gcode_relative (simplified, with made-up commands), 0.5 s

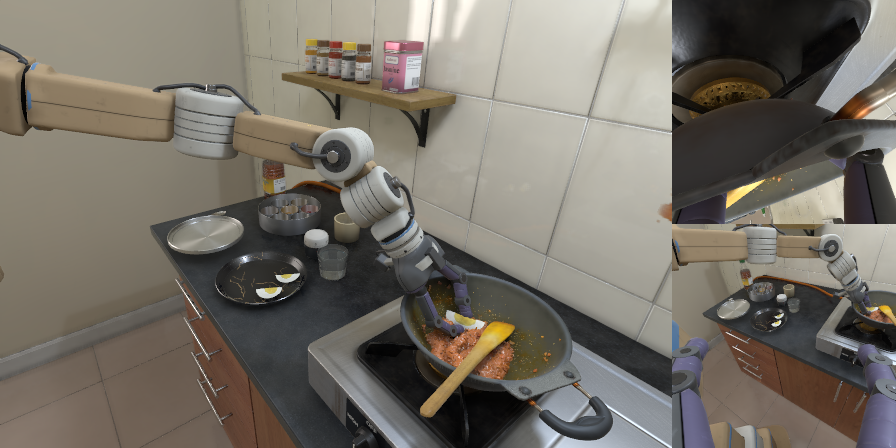R 280 -18 429, 15 93 -34, 97 -20 -13, 126, tips 0 -74 146, 0 74 147. L 674 350 150, 62 -5 -79, 44 85 29, 14, tips 0 16 146, 0 -15 147. Camera 555 -141 557, -13 87 -47, 99 15 1

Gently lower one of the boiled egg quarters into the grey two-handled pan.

T2 G91 G1 X0.0 Y0.0 Z0.0 A0.0 B0.0 C0.0 S21.4
T2 M100 (thumb) 0.0 6.6 0.5
T2 M100 (index) 0.0 -7.3 0.6
